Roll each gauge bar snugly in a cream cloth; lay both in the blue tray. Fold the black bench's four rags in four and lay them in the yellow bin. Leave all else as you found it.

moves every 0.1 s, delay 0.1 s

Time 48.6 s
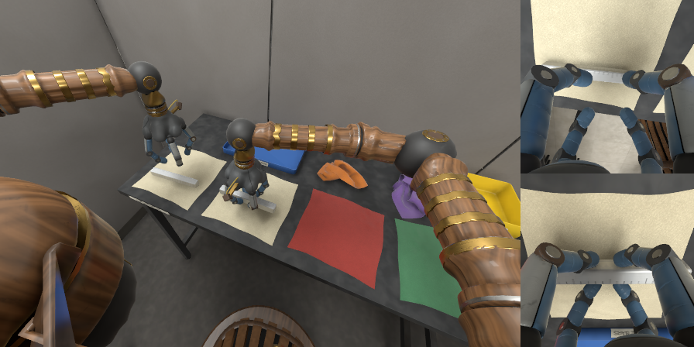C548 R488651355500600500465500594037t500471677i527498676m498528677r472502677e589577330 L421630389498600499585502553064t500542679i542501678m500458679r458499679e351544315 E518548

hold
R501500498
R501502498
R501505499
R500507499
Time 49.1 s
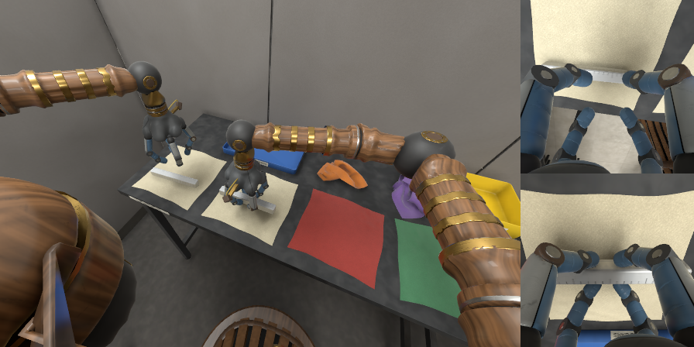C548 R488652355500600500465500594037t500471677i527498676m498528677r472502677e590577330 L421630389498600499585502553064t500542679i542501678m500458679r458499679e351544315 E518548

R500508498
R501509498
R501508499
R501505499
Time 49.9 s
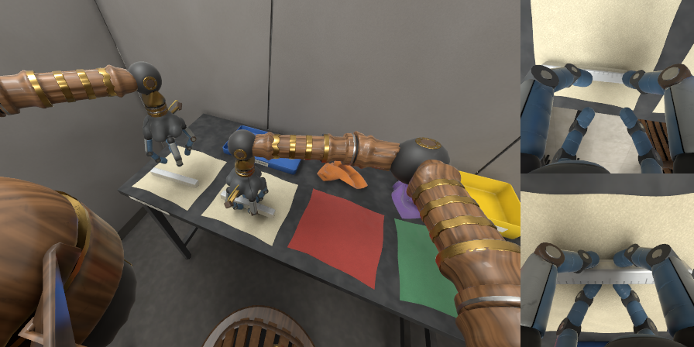C548 R488660355500600500465500594037t500471677i527498676m498528676r472502676e589582330 L421631389498600499585502553064t500542679i542501678m500458679r458499679e351544315 E518548

Rt499511494i489513494m513489494
hold
R501498499
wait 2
Rt499511494
Rt499512494
Rt499511494
Rt499511495
Rt499511495
Rt499511494i489510494m509489495r511490494
R501499499t499505498i495504498m504495498r505496498
Rt500500499i501500500m501500500r500499500
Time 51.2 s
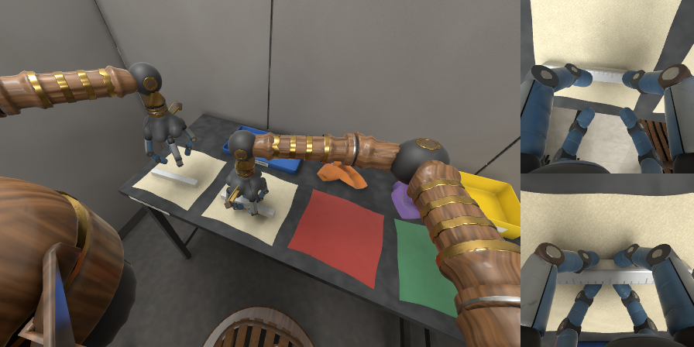C548 R488660355500600500465500594037t500471677i527498676m498528676r472502676e589582329 L421631389498600499585502553064t500542679i542501678m500458679r458499679e351544315 E518548

Rt500499500m500501500r499499500
Rt500498500i502501500m500501500r499499500
Rt500498500i502501500m501502500r498499500
Rt500497500i503501500m501503500r497499500
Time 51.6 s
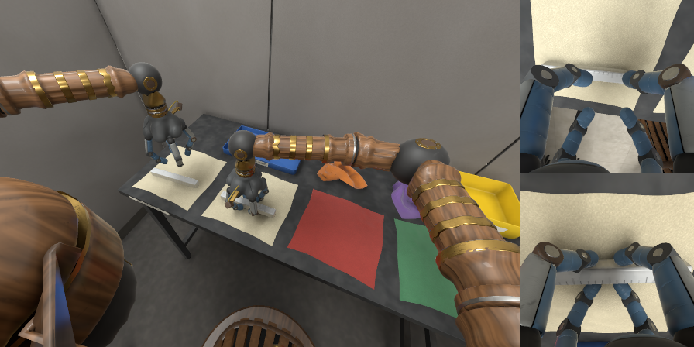C548 R488660355500600500465500594041t500469677i529497677m497530677r470503677e589582329 L421631389498600499585502553064t500542679i542501678m500458679r458499679e351544315 E518548

Rt500490501i511502501m501510501r489498501
Ri512502501m501510501r488497501
Rt500493501i509502501m501508501r492498501
Ri504501501m501505501
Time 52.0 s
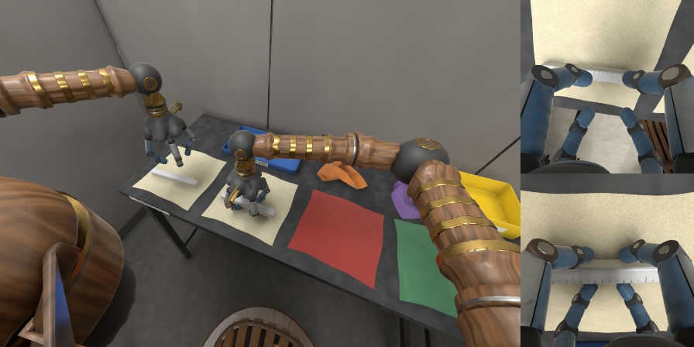C548 R488660355500600500465500594058t500460678i538499678m499538678r461501678e590582330 L421631389498600499585502553064t500542679i542501678m500458679r458499679e351544315 E518548

Rt500499501
Rr499500501
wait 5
R500500499
hold
hold
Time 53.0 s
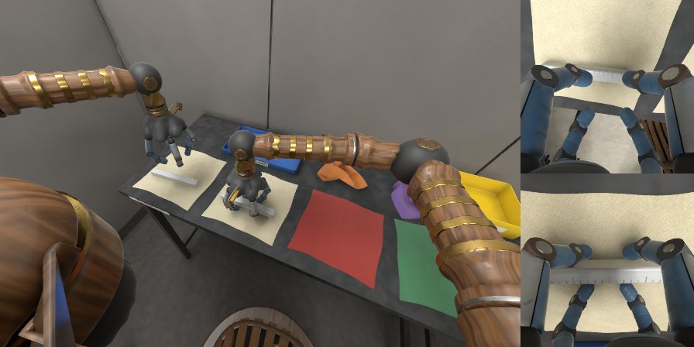C548 R488660355500600500465500594065t500458679i543500678m499542678r457500679e589582330 L421631389498600499585502553064t500542679i542501678m500458679r458499679e351544315 E518548

hold
R501494498
R501487498
R501478499
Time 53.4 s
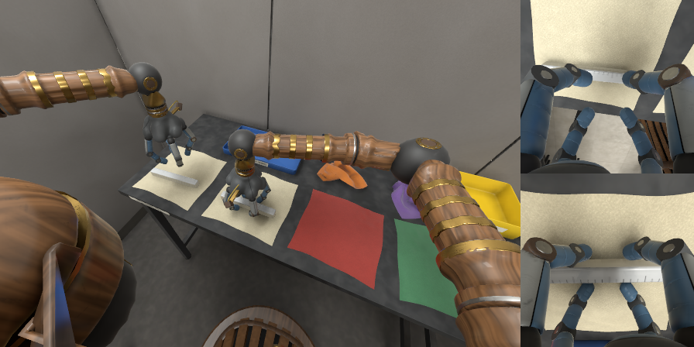C548 R488658355500600500465500594065t500458679i543500678m499542678r457500679e589581330 L421631389498600499585502553064t500542679i542501678m500458679r458499679e351544315 E518548

R502473498
R508471496500497500500e506483500
R516472494500494500500
R525478493500491500500 L501498498
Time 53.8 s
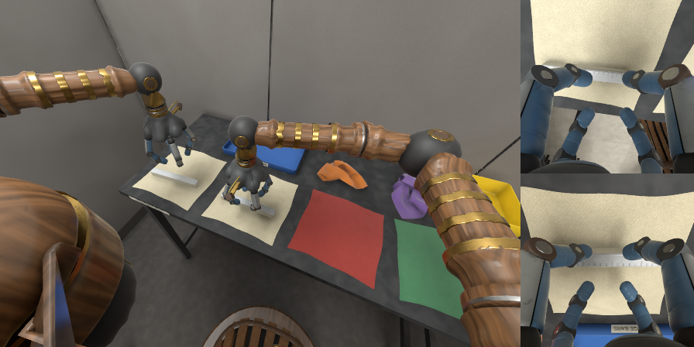C548 R492645354500600500461500592065t500458679i543500678m499542678r457500679e594574329 L421631389498600499585502553064t500542679i542501678m500458679r458499679e351544315 E518548

R530484491499488500500
R531487490499487499500e526491491
R531487490500487499500
R531487490500487499500
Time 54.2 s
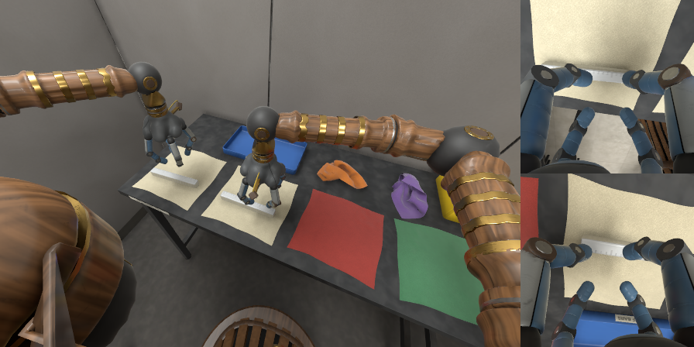C548 R505639350500600501444499583065t500458679i543500678m499542678r457500679e606570324 L421630389498600499585502552064t500542679i542501678m500458679r458499679e351544315 E518548

R532487490499488500500
R532488490499488500500
R531488491499488499500e526493486
R526489492500489499500e520491489
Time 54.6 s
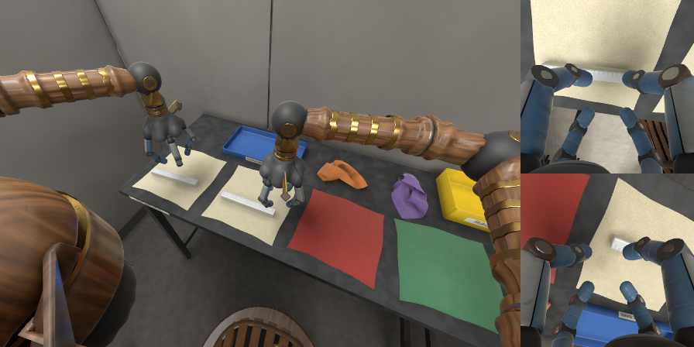C548 R517634346500600500431500572065t500458679i543500678m499542678r457500679e616569319 L420631389498600499585502553064t500542679i542501678m500458679r458499679e351544315 E518548

R521491493500491499500e515494490 L500499499
R516494494499494500500e512499492
R511495496499496500500
R506497497
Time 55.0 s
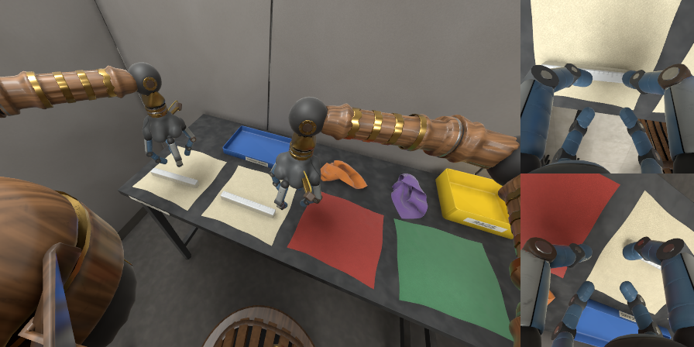C548 R525631344500600500422500563065t500458679i543500678m499542678r457500679e625567314 L420631389498600499585502553064t500542679i542501678m500458679r458499679e350545315 E518548

R502499498
hold
hold
E502500
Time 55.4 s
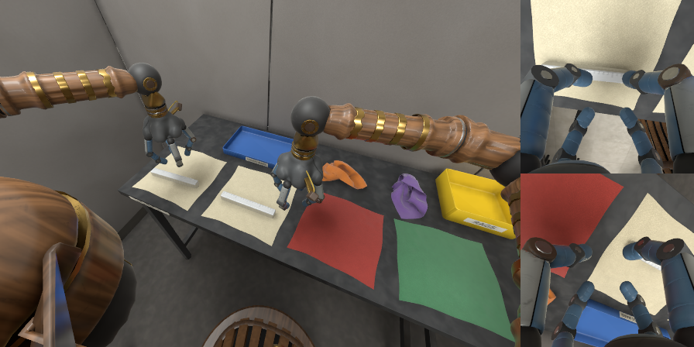C548 R526631344500600500422500562065t500458679i543500678m499542678r457500679e626567313 L420631389498600499585502553064t500542679i542501678m500458679r458499679e350545315 E518548

E517502
E544505
E577508
E607512
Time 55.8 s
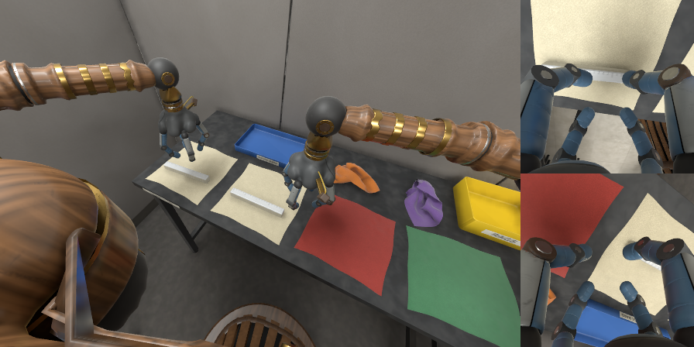C549 R538631340500600500429500570065t500458679i543500678m499542678r457500679e634566299 L438631397498600499590502543064t500542679i542501678m500458679r458499679e360544331 E524549

E629514
E640516
E637516
E622514
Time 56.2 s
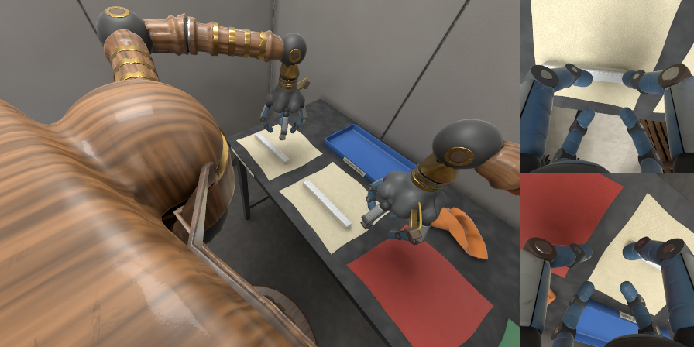C552 R590630304500600500477500597065t500458679i543500678m499542678r457500679e649565218 L535630405498600500599502489064t500542679i542501678m500458679r458499679e434543390 E556552

E595511
E560506
hold
hold
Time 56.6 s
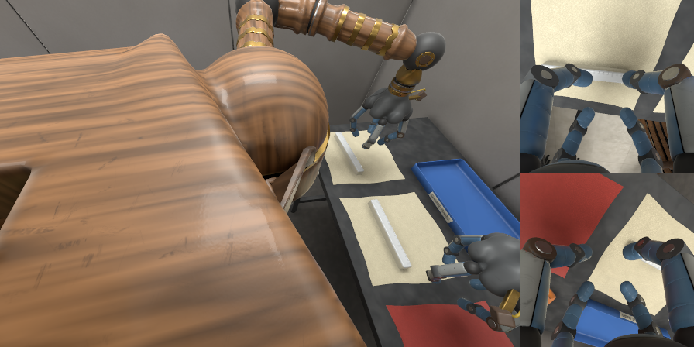C555 R611629262500600500517500598065t500458679i543500678m499542678r457500679e632564160 L601629377498600501587502450064t500542679i542501678m500458679r458499679e502542403 E579555

hold
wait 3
E499500
E489500
E468500
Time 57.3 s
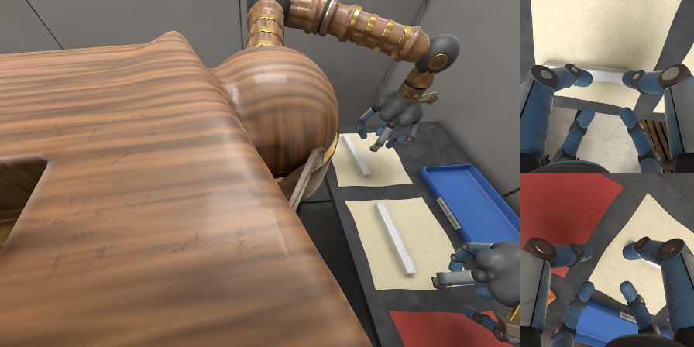C555 R611629261500600500518500598065t500458679i543500678m499542678r457500679e631564159 L602629376498600501586502450064t500542679i542501678m500458679r458499679e503542403 E580555

E440500
E409499
E382499
E361498
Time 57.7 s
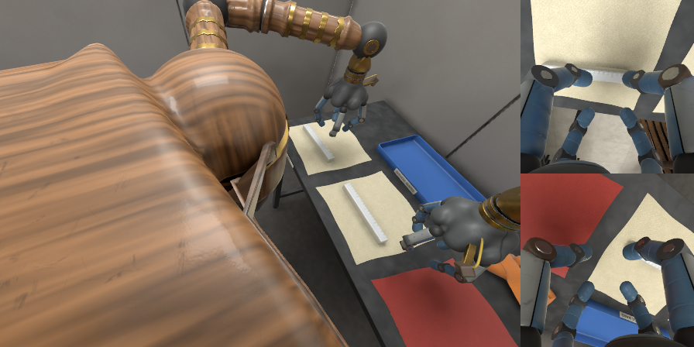C555 R595629298500600500483500599065t500458679i543500678m499542678r457500679e648564209 L546629403498600500598502482064t500542679i542501678m500458679r458499679e444542394 E560555

E348498
E342498
E345499
E356499
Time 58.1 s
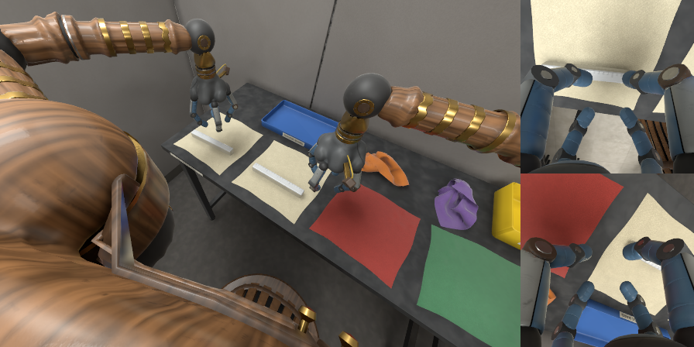C554 R532629344500600500425500566065t500458679i543500678m499542678r457500679e630564308 L429629395498600499588502548064t500542679i542501678m500458679r458499679e355543324 E521554

E375499
E400499
E432499
hold
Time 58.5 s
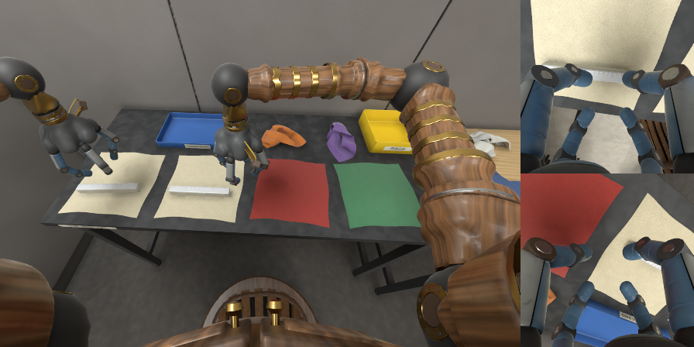C554 R480629347500600500404500527065t500458679i543500678m499542678r457500679e584565358 L365629348499600498558502581064t500542679i542501678m500458679r458499679e329543252 E495554

hold
hold
hold
hold
hold
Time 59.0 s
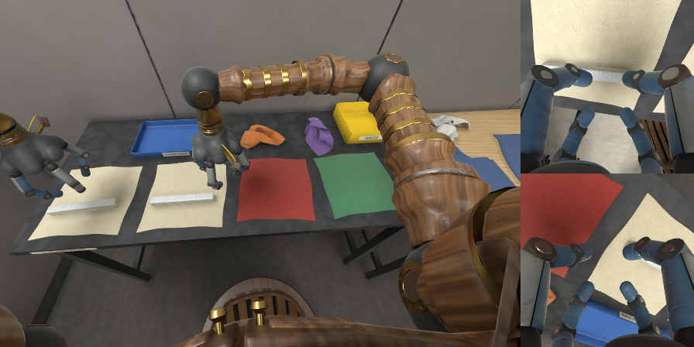C554 R470629345500600500402500519065t500458679i543500678m499542678r457500679e573565364 L356629336499600498551502586064t500542679i542501678m500458679r458499679e328543238 E490554

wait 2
L502499499
R503499500 L503499499 B500501500
L503499499 B500503500
R503500499 L503499499 B500504499
R504500499 L504499499 B500504499
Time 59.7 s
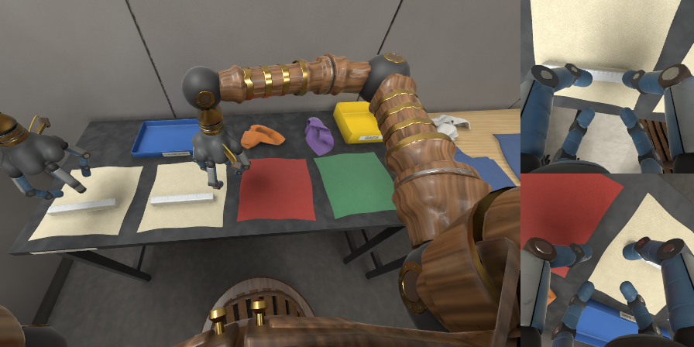C554 R471629345500600500402500519065t500458679i543500678m499542678r457500679e573565364 L356629336499600498551502586064t500542679i542501678m500458679r458499679e328543238 E490554

R505499500 L505499500 B500504499
R506499500500499500500 L506498500 B500505499
R507499500 L507498499 B500506499
R507499500 L507499499 B500507499
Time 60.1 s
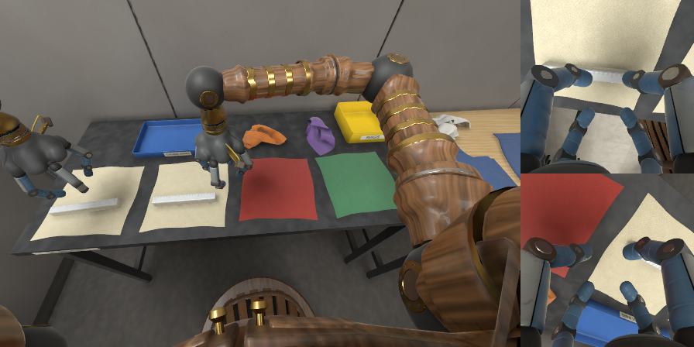C554 R473629345500600500402500518065t500458679i543500678m499542678r457500679e575565364 L358629336499600498551502586064t500542679i542501678m500458679r458499679e328542238 E490554

R507499500 L507499499500499500500 B499508499
R508500501 L508499499 B499508498
R508500501 L509499499 B500509498
R509499501 L510499500 B500509499
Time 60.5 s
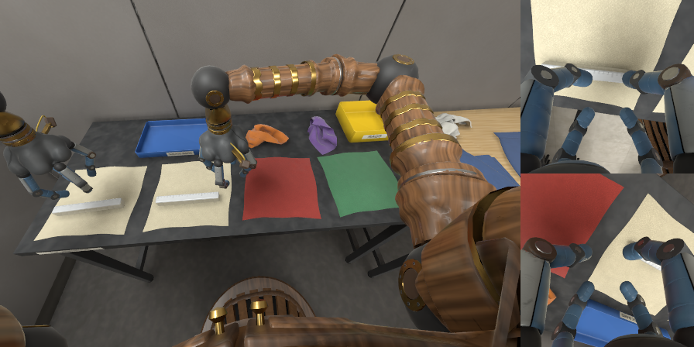C554 R476629346500600500402500518065t500458679i543500678m499542678r457500679e579565363 L361629336499600498550502587064t500542679i542501678m500458679r458499679e328542240 E490554

R510499501500499500500 L510499500 B500510498
R510499501 L510499499 B500511498
R511499501e509499499 L511498499 B500512498
R511500501e510499498 L511499499500499500500 B499512498
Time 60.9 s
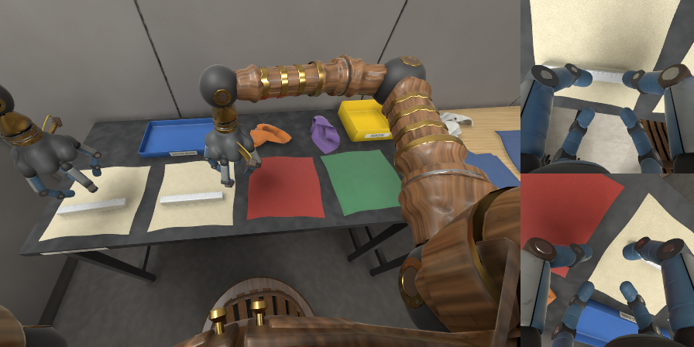C554 R480629347500600500401500517065t500458679i543500678m499542678r457500679e582566363 L365629336499600498550502587064t500542679i542501678m500458679r458499679e329542241 E490554

R512500501e511500498 L512499500 B499513498
R512499501500499500500e511501497 L512499500 B500513498
R512499502e511501498 L513499499 B500513497
R513500503e511501497 L513499500 B499514497
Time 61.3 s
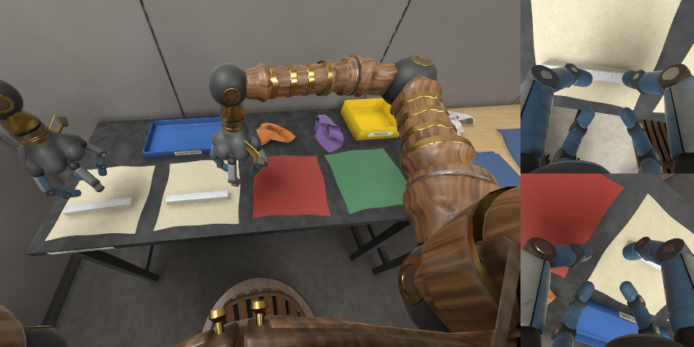C554 R484629348500600500401500516065t500458679i543500678m499542678r457500679e587565362 L370629336499600498549502587064t500542679i542501679m500458679r458499679e330541243 E490554

R513499502 L513499500500499500500 B499515498
R513499501 L513499499 B500515498
R513499502500499500500 L514499499 B500515497
R514500503 L515499500 B500516497
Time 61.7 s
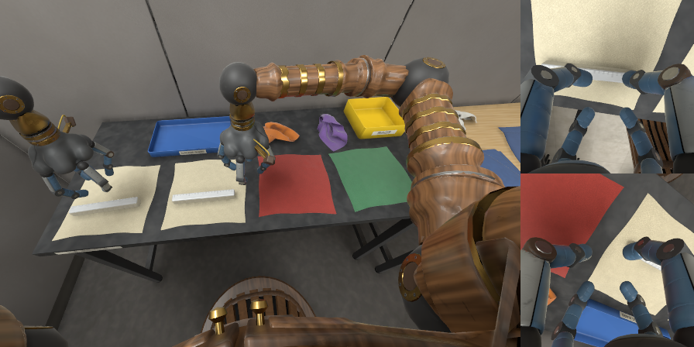C554 R490629349500600500401500516065t500458679i543500678m499542678r457500679e593565360 L375629337499600498548502588064t500542679i542501678m500458679r458499679e330541246 E490554

R515500502 L515499500500499500500 B499516497
R514499502 L514499500 B499516497
R515499502501499500500 L515499500 B500516497
R515499502 L516498500 B500517497
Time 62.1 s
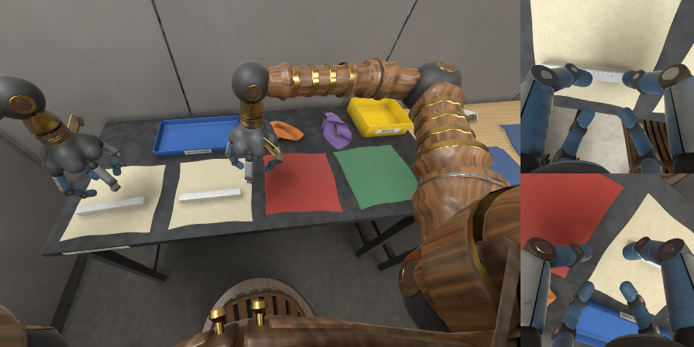C554 R496629350500600500401500515065t500458679i543500678m499542678r457500679e599566358 L381629337499600498548502588064t500542679i542501678m500458679r458499679e331540249 E490554

R515500503e513497495 L515499500500499499500 B499517497
R515500502 L515499500 B499517497
R515499502500499500500 L516499500500499500500 B500517497
R515499503 L516499500 B500517497
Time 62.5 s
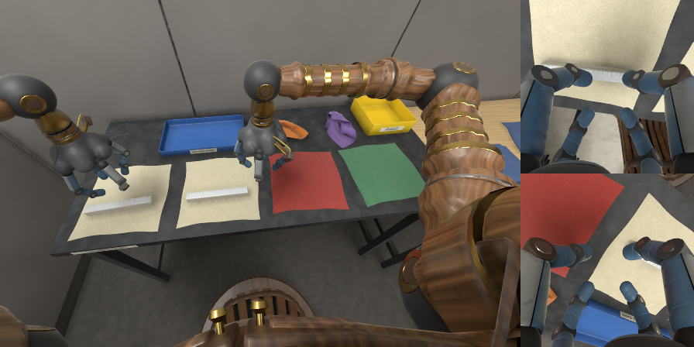C554 R502629352500600500401500514065t500458679i543500678m499542678r457500679e606565355 L388629337500600498547502588064t500542679i542501678m500458679r458499679e331540253 E490554

R515500504 L515499501 B500517497
R515500503 L515499500500499500500 B499517497
R515499502500499500500 L515499500 B499517497
R515499502 L515499500 B500517497
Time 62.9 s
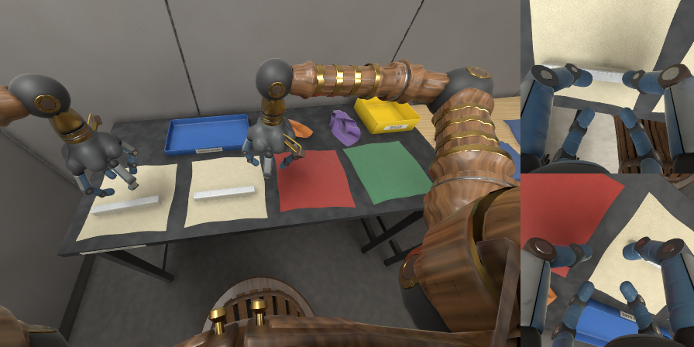C554 R509629353500600500401500512065t500458679i543500678m499542678r457500679e613566350 L395629337499600498545502589064t500542679i542501678m500458679r458499679e332539258 E490554

R515499502 L516499500 B500517497
R515500503 L515499501500499500500 B499517497
R515500503500499499500 L514499500 B499516497
R514499502 L515499499 B500516497
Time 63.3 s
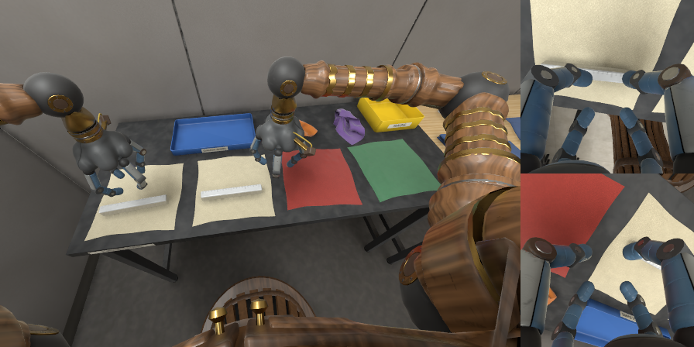C554 R514629355500600500401500512065t500458679i543500678m499542678r457500679e618567348 L400629338499600498545502589064t500542679i542501678m500458679r458499679e334538262 E490554

R514499503e511497493 L515499500 B500516497
R513500503 L514499501 B499516497
R513500502500499500500 L513500501500499500500 B499515498
R513499502 L513499500 B500515498
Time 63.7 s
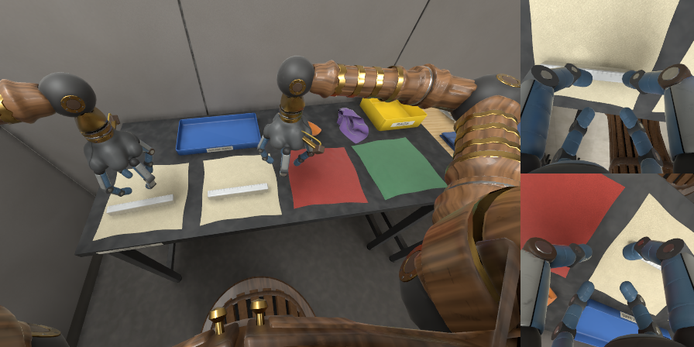C554 R520629356501600500401501511065t500458679i543500678m499542678r457500679e623566344 L406629338499600498544502590064t500542679i542501678m500458679r458499679e335538267 E490554

R513499503 L513499500 B500514497
R512500503 L512499500 B500514497
R511500502 L512499500 B500514498
R511499502 L512499500500499499500 B499513498
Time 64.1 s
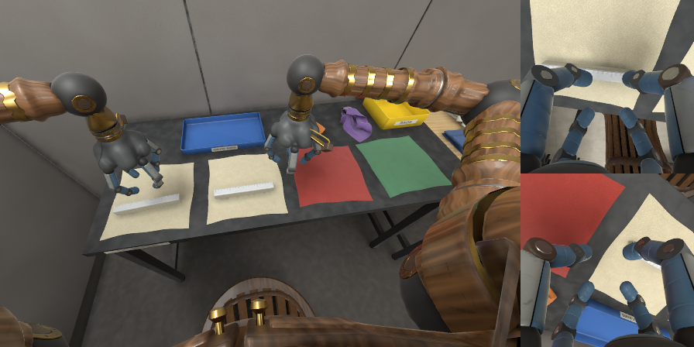C554 R525629358500600500401500510065t500458679i543500678m499542678r457500679e627567341 L411629339499600498544503590064t500542679i542501678m500458679r458499679e336537272 E490554

R510499502500499500500 L511500500 B499512498
R510499501 L510499500 B500512498
R510500501 L510499500 B500511498
R509500502 L510500501 B500511498
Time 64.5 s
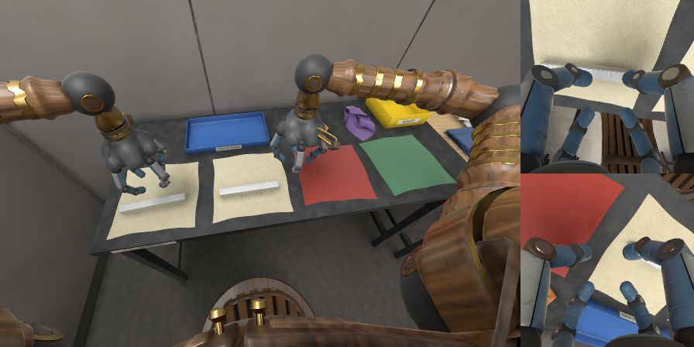C554 R530629359500600500400500509065t500458679i543500678m499542678r457500679e631568338 L416629339500600498543502590064t500542679i542501678m500458679r458499679e338538275 E490554

R509499502 L509499500 B500510498
R508499501500499500500 L508499500500499500500 B499509498
R507499501 L508499500 B499509498
R507499501e503496497 L507499500 B500508499
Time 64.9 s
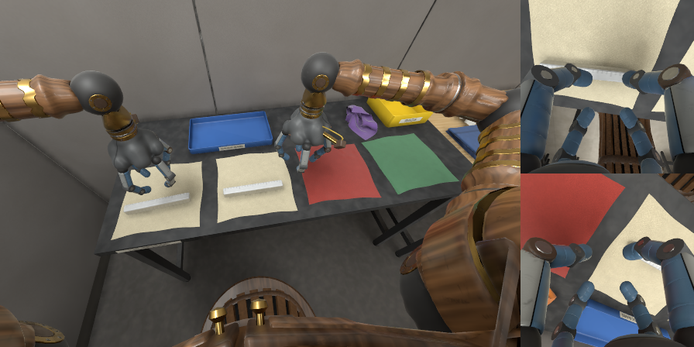C554 R533629360500600500400500508065t500458679i543500678m499542678r457500679e634568334 L420629340500600497542502591064t500542679i542501678m500458679r458499679e339537280 E490554

R506500501e503496497 L506499500 B500507499
R506500501e503500497 L506500500 B500507499
R506499500 L505500500 B500506499
R504499500 L504499499 B500505499
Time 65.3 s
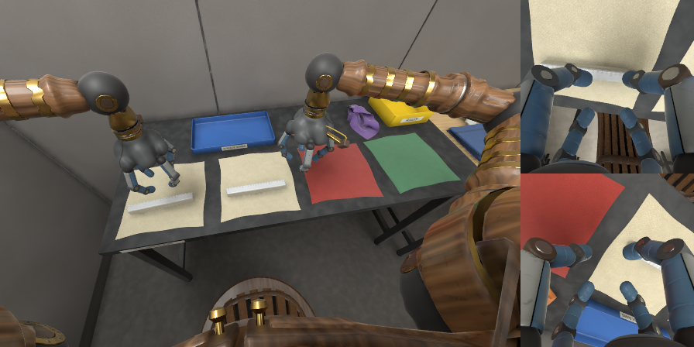C554 R536630361500600500400500508065t500458679i543500678m499542678r457500679e636568333 L422630340500600497542503591064t500542679i542501678m500458679r458499679e340537281 E490554

R503500500 L504499499501499500500 B500504499
R503500500 L504499499 B500504499
R503499499 B500503500
R502499499 L501499499
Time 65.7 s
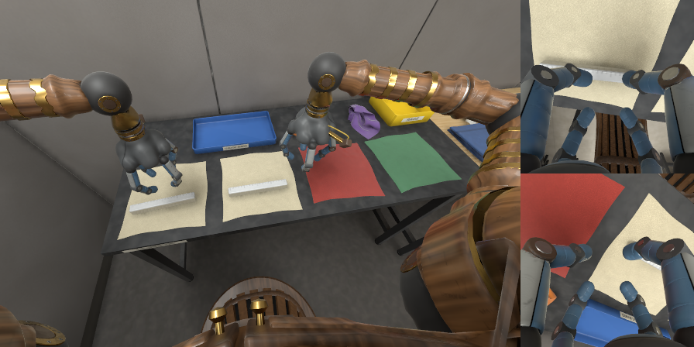C554 R537630361500600500400500508065t500458679i543500678m499542678r457500679e636568332 L424629340500600498541502591064t500542679i542501678m500458679r458499679e341537282 E490554

L501499499 B500501500
hold
hold
hold
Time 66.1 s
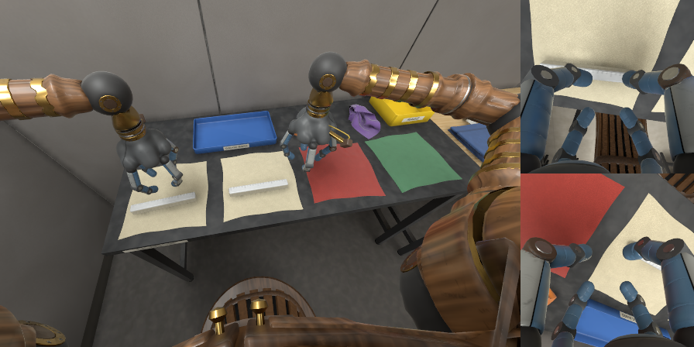C554 R537630361500600500400500508065t500458679i543500678m499542678r457500679e637568331 L424629340500600498541502591064t500542679i542501678m500458679r458499679e341537283 E490554

Lt500504502i507499503m500495502r493501502
Lt500522506i534499506m500478506r470501506
Lt500543505i569500499m500455505r435500501
Lt500555499i579500486m500447499r414500482
Lt500542495i567500475m500454494r429500474
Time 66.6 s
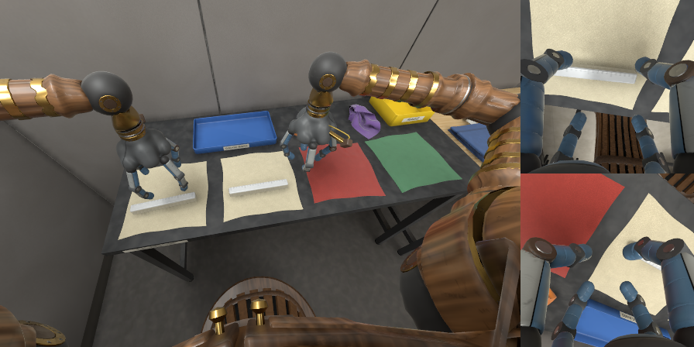C554 R537630361500600500400500508065t500458679i543500678m499542678r457500679e637568331 L424629340500600498541502591129t500575685i591500684m500427685r412500685e341537283 E490554

Lt500524495
Lt500512497i518500487r483500487
Li508500493
hold
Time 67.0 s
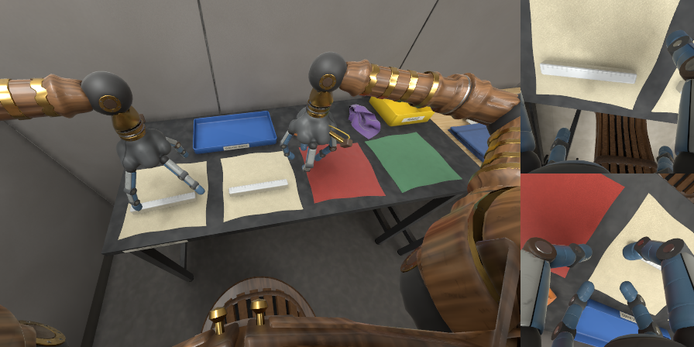C554 R537630361500600500400500508065t500458679i543500678m499542678r457500679e637568331 L424629340500600498541502591196t500610679i642500660m500391679r356500659e341537283 E490554

Lt500499500m500499500
Rt500495502i507500503m501505502r493500502 Lt500498500
Rt500478505i534500506m501522505r475500505
Rt500457505i569500499m500544505r438500501
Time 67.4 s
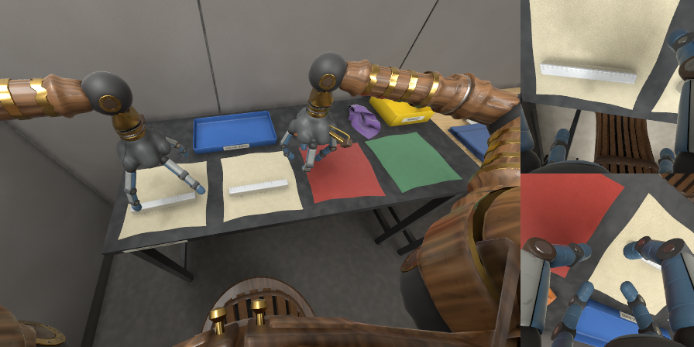C554 R537630361500600500400500508071t500454680i547500680m500545680r453500680e637568331 L424629340500600498541502591196t500610679i646500657m500390679r354500657e341537283 E490554

Rt500446499i579500486m500555499r416500484
Rt500458495i567500475m500546495r434500480
Rt500476495r466500484
Rt500489497i518500486r484500489
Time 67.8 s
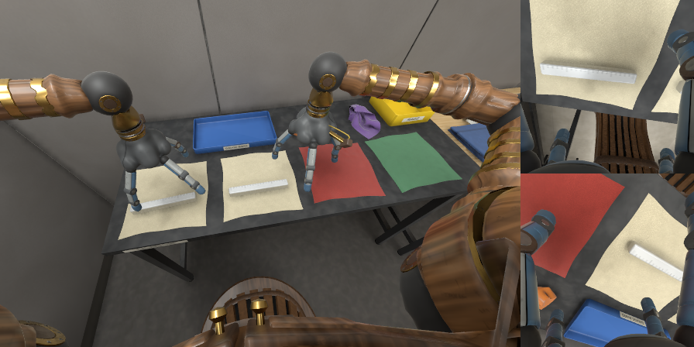C554 R537630361500600500400500508188t500396681i635500667m500604681r370500669e637568331 L424629340500600498541502591196t500610679i646500657m500390679r354500657e341537283 E490554

Ri506500495r487500490
Ri505500496
Rt500502500 Lt500499500m500501500
R500500498t500509500m500494500 L502500498t500494500m500506500
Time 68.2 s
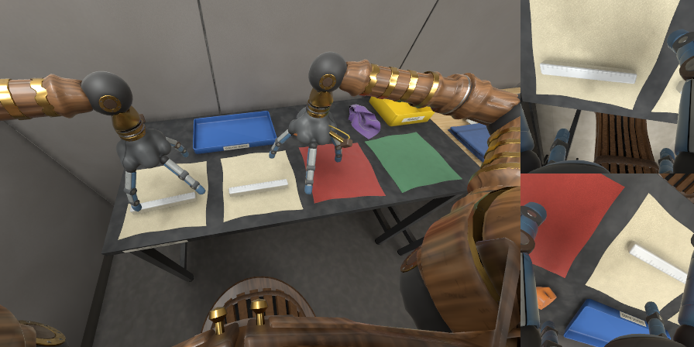C554 R537630361500600500400500508195t500389679i644500659m500609679r355500658e637568331 L424629340500600498541502591196t500610679i646500657m500390679r354500657e341537283 E490554

R500500497500499500500t500513500m500489500 L503500498500502500500t500488500m500512500
R500501495500498500500t500511500m500489500 L505500497500503500500t500489500m500512500
R501501493500498500500t500508500m500490500 L508501496500504500500t500491500m500511500
R501502492500498500500t500505500m500490500 L510501496500504500500t500494500m500511500
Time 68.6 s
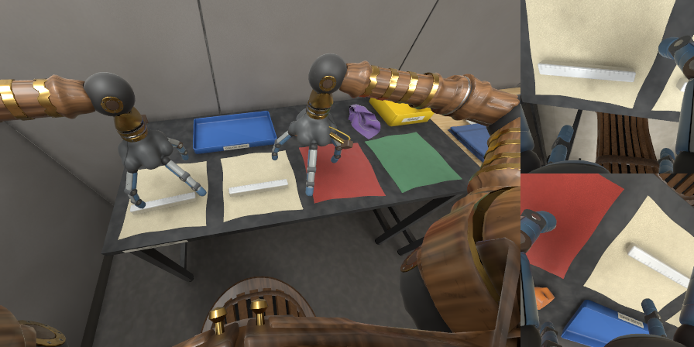C554 R537630360500600500400500506175t500403679i646500657m500598679r354500658e637568331 L426630340500600498544502590175t500597679i646500657m500403679r354500657e341537284 E490554

R500502492500497500500t500504500m500490500 L510501496501505500500t500495500m500511500
R500502492500497500500t500505500m500490500 L510502495501505500500t500495500m500511500
R500502492500498500500t500507500m500489500 L510502495500505500500t500493500m500511500
R500502492500498500500t500508500m500489500 L510502496500505500500t500492500m500512500
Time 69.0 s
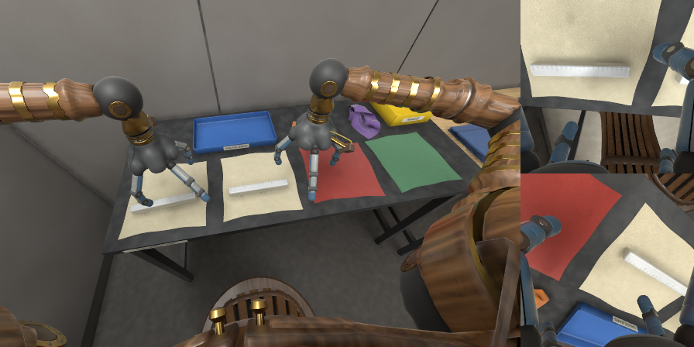C554 R537631357500600500400500503156t500410679i646500657m500585679r354500658e637569330 L430631338499600499551501586154t500590679i646500657m500417679r354500657e343538287 E490554

R500502492500497500500t500508500m500489500 L510501496500505500500t500492500m500512500
R500502491500497500500t500507500m500489500 L510501495500505499500t500492500m500512500
R500502491500497500500t500507500m500489500 L510502495500505499500t500492500m500512500
R500502492500497500500t500508500m500489500 L510502495500505500500t500492500m500512500
